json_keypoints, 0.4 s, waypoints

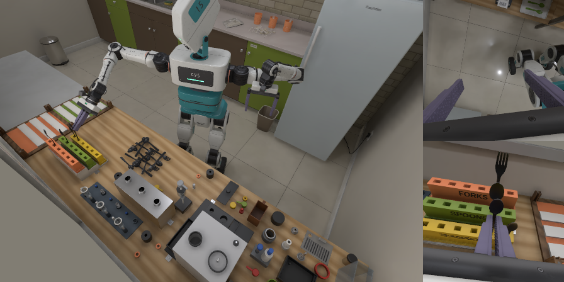R 509 -597 154, 76 -31 -57, -37 -93 0, 6. L 199 380 264, 0 0 -100, 0 -100 0, 128. Base. Camera 1148 314 1016, -65 -13 -75, -24 97 4
{"right": {"points": [417.4, -560.2, 221.6, 513.9, -585.3, 153.6, 504.3, -609.3, 153.7]}, "left": {"points": [199.2, 379.7, 383.7, 199.4, 305.7, 263.8, 199.2, 453.7, 263.7]}, "base": [0.0, 0.0, 0.000]}

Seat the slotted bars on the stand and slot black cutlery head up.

{"right": {"points": [418.8, -562.0, 191.1, 514.6, -588.2, 122.9, 507.1, -607.3, 122.9]}, "left": {"points": [199.4, 379.6, 383.8, 199.5, 305.6, 263.8, 199.3, 453.6, 263.7]}, "base": [0.3, 0.1, 0.000]}
